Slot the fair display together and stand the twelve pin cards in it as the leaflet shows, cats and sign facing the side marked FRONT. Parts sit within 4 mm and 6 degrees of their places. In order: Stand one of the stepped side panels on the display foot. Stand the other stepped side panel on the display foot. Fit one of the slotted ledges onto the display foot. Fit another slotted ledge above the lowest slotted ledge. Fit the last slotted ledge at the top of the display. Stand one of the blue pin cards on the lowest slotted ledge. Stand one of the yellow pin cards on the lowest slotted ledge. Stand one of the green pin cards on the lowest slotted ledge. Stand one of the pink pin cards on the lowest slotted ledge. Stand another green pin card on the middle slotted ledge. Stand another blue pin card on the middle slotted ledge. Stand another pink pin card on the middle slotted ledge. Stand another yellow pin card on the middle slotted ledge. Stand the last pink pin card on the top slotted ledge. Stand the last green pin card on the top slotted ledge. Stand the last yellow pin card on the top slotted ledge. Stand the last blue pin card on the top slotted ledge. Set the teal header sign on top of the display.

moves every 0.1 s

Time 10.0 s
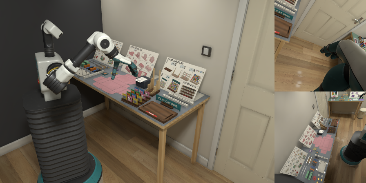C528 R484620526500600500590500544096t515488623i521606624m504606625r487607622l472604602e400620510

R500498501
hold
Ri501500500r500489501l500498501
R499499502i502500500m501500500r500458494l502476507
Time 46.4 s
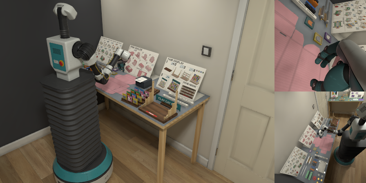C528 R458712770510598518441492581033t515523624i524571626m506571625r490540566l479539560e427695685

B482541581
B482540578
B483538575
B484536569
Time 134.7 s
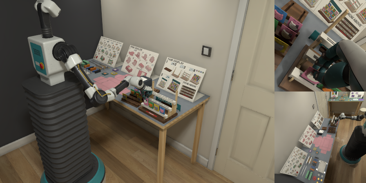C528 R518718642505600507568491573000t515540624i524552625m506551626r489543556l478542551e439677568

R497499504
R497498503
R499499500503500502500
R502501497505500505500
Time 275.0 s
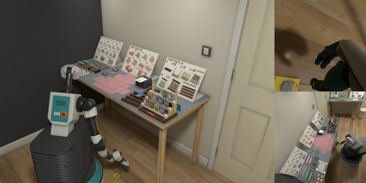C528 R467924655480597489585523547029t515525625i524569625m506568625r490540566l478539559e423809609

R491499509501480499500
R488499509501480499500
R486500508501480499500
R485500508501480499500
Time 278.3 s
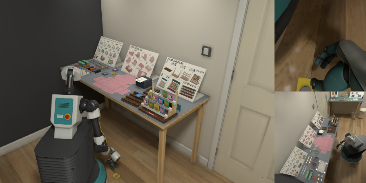C528 R442927660507599486455516588029t515525625i524569625m506568625r490540566l478539559e431810606

B472456548
B471454550
B471454551
B471455550
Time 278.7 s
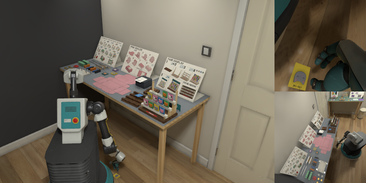C528 R452927658509599487443516580029t515525625i524569625m506568625r490540566l478539559e449810603

B472457547
B475461543
B479466538
B482473530
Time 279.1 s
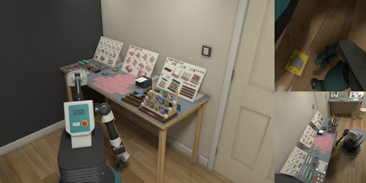C528 R460927657511599489433516572029t515525625i524569625m506568625r490540566l478539559e465810602

B486480523
B491487515
hold
hold
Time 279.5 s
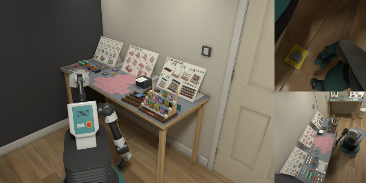C528 R464927657511599489429516569029t515525625i524569625m506568625r490540566l478539559e471810602

hold
hold
hold
hold
Rt500496501i500506502m500497498
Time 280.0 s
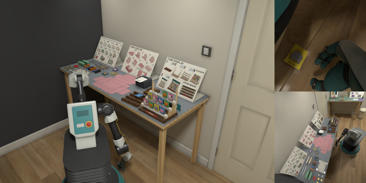C528 R464927657511599489429516569029t515525625i524569625m506568625r490540566l478539559e470810602

Rt500485502i498517503m499484486
Rt500476501i497528500m499475467
Rt500470498i495528497m500482462
Rt500478497i494519496m501493467
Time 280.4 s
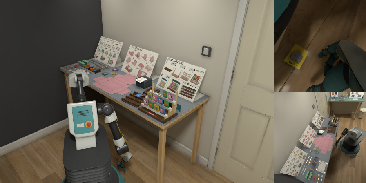C528 R464927657511599489429516569055t515501626i520597627m505544593r490540566l478539559e470810602

Rt500487497i495509497m501498484
Rm501499494
Rm500500497
R499499500t500505501i499495501
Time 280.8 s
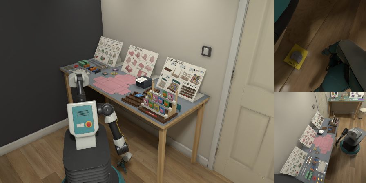C528 R464927657511599489429516569070t515488623i516604624m506543577r490540566l478539559e470810602

R497501499t500511501i499488501
R494503499t500514501i499489500
R492504498t500511497i500493498
R492504498t500510492i500492489
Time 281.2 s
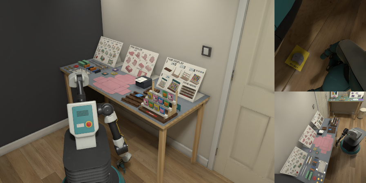C528 R462929657511599489429516569049t515503624i515590625m506543575r490540566l478539559e469811603

R493504497t501512483i501488482
R493504498t501510486i501490485
R492504498t500507493i501497497
R492505498i500499500m500500498r500501499l500500499
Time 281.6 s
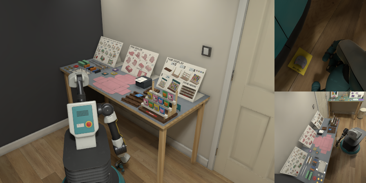C528 R459931656511599489429516569030t516516608i516577609m506543575r490540566l478539559e466812603

R493505498t500502498i500497498m500500499r500501500l500500501
R493504499t500502498i500498497
R493504498499500500500t500498500i500503500m500500501r500500501
R492504498t500501499i500500499
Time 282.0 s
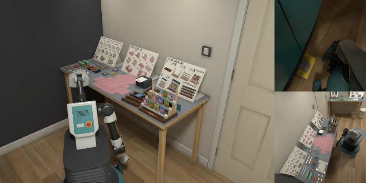C528 R456933655511599489429516569027t516518607i516576608m506543574r490541566l478539560e464813605

R493505498i500499499
R493506498
R495506498i500499500
R495506498
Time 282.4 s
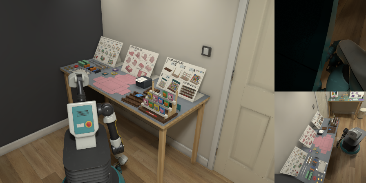C528 R454936655511599488429516569025t516519606i516575607m506543574r490540566l478539560e461815607

R496506498
R496507498
R497507498
R497507499
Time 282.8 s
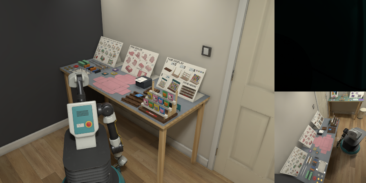C528 R452939654511599488429516569025t516519606i516575607m506543574r490540566l478539560e459816610

R498507499
R498507500
R499504499
hold
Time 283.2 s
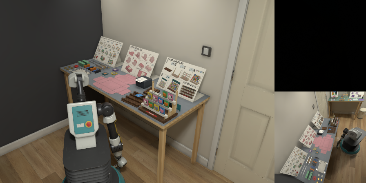C528 R451942654511599488429516569025t516519606i516575607m506543574r490540566l478539560e458817615

hold
hold
hold
R505495502
R512492505500501500500t500502500i500497500m500500499r500500498l501500499
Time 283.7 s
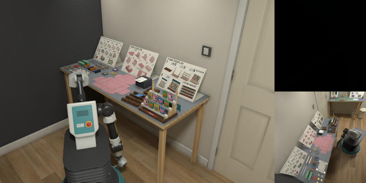C528 R453942654511599488429516569025t516519606i516575607m506543574r490540566l478539560e459817614

R519488508501501500500t500501500i500500501m501500500r500500499l501500500
R523485510501501500500t500502500i500498500m500500499l500500499
R525483511501502500500t501500500i500499500m500500501r500500501l500499500
R524482511500503500500i500499500l500499500
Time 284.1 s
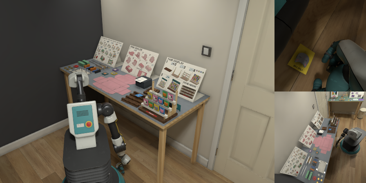C528 R460937657511599489431516570023t516521606i516573608m506543574r490540566l479539559e465815612

R524481513500504500500l500500501
R523481512500504500500i500501500l500501500
R519484510501504500500
R514488507m500500499
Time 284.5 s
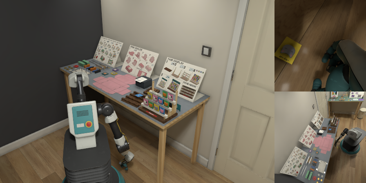C528 R469931662510599489435515574023t517520606i516574608m506543575r490540566l478539560e472812609

R508492505500502500500
hold
hold
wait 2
R499499500
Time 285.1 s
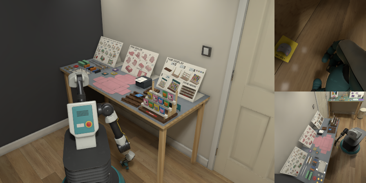C528 R471930663510599488435516575023t517520606i516574608m506543574r490540566l478539560e473811609

R498499502501502501500
R497499505503506502500
R496498507504509503500
R495498509505512504500
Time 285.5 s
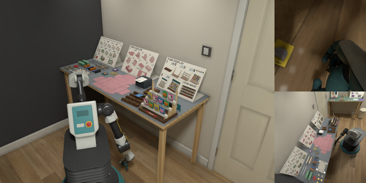C528 R470930665507599490440512579023t517520606i516574608m506543574r490540566l478539560e473811609

R495498511505515505500
R496498513506519506500
R497498514507522506500
R500498514507525506500
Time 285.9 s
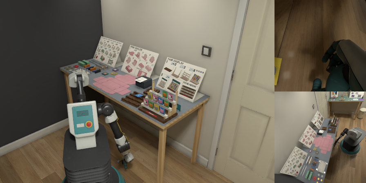C528 R468930670497600498464500593023t517520606i516574608m506543574r490540566l478539560e473812610

R503498514506528506500
R506498513505530505500
R509499510504532505500
R512500505503534504500
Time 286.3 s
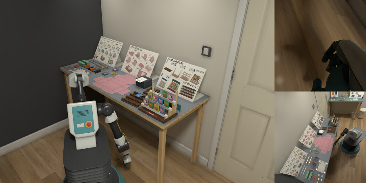C528 R470930675491599507504493600023t517520606i517574608m506543574r490540566l478539560e471812611

R515501501501534504500
R515503496499535503500
R515504492497534503500
R513506486495534503500
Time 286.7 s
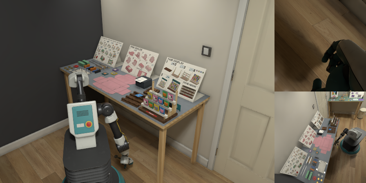C528 R476932673490599510548496588023t517520606i517574608m506543574r490540566l478539560e471813612

R512506483494532503500
R509507479493531503500
R506506478492528503500
R503505478491525504500
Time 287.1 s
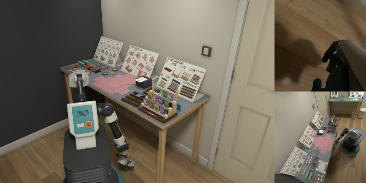C528 R479935665489599504579506561023t517520606i517574608m506543574r490540566l478539560e470813612

R501504478491523504500
R499504479492520503500
R497503482493517502500
R496502485494513502500
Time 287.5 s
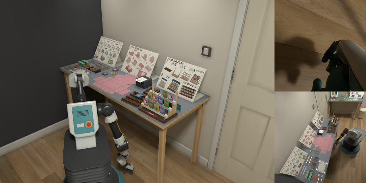C528 R479937657485599497591515538023t517520606i517574608m506543574r490540566l478539560e470813613

R497500489495510502500
R498499492496506502500
R499499496498503501500
hold
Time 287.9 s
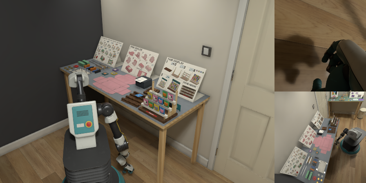C528 R478938654483598494594518530023t517520606i517574608m506543574r490540566l478539560e470813613

hold
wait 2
B503503495
B508507486
B513513477
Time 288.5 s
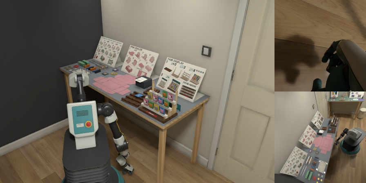C528 R478938654483598495594518529023t517520606i517574608m506543574r490540566l478539560e469813613

B518517468
B523522459
R500498500 B529526450
B533529443
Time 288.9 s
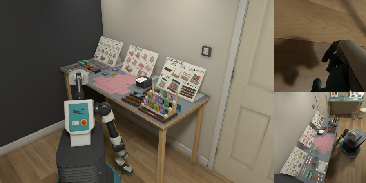C528 R475937653482598497597518518023t517520606i517574608m506543574r490540566l478539560e461813613

B537532437
B540536431
B543538425
B545539422
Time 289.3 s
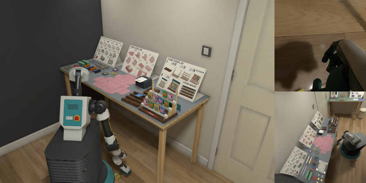C528 R470937651482598500598518498023t517520606i517574608m506543574r490540566l478539560e449813615

B548541419
B549542417
B549542416
B549542416
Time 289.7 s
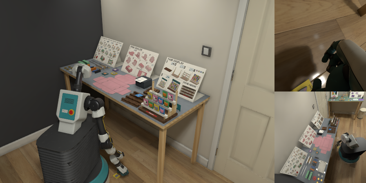C528 R464937651483598505595518474023t517520606i517574608m506543574r490540566l478539560e434813621

B549541417
B547540421
B544539424
B541536429
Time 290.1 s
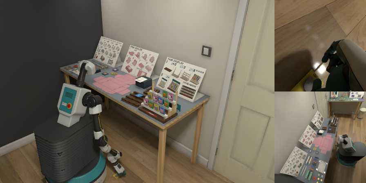C528 R458937652484598508586518453023t517520606i517574608m506543574r490540566l478539560e422813629

B538533434
B534530441
B530527448
B525523456
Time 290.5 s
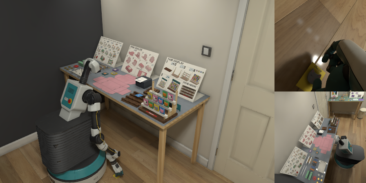C528 R454937653486598511576518438023t517520606i517574608m506543574r490540566l478539560e415813637

B520519464
B515514473
B510509483
B505505492
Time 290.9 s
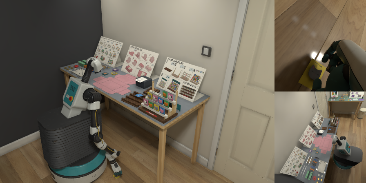C528 R452937654487598512571518432023t517520606i516574608m506543574r490540566l478539560e412813642

hold
hold
hold
R498503499
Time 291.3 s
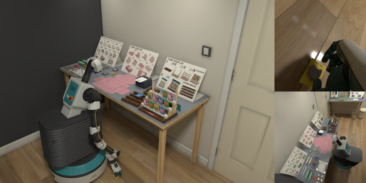C528 R452937654487598513571518432023t517520606i517574608m506543574r490540566l478539560e411813642

R497507498
R497509498
R498509498
R498509498
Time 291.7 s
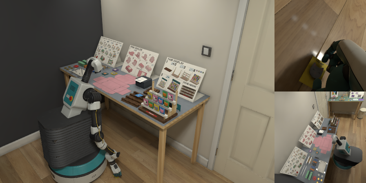C528 R451941653487598513571518432023t517520606i517574608m506543574r490540566l478539560e414815646

R499507499
R499504500
hold
hold
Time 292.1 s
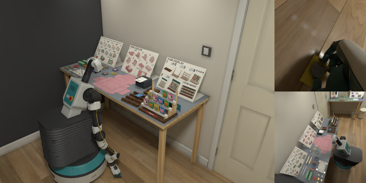C528 R450944653487598513571518432023t517520606i517574608m506543574r490540566l478539560e416816650

hold
hold
R500498500
hold
R500497499
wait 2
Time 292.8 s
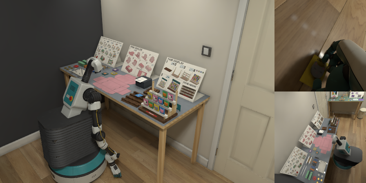C528 R450943653487598512571518432023t517520606i517574608m506543574r490540566l478539560e416816649

hold
R500500501
R500502502
R500503502
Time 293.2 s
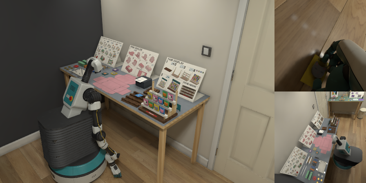C528 R450944653487598512571518432023t517520606i517574608m506543574r490540566l478539560e417816650

R499503501
R499502500500501500500
R500502500
R500502500
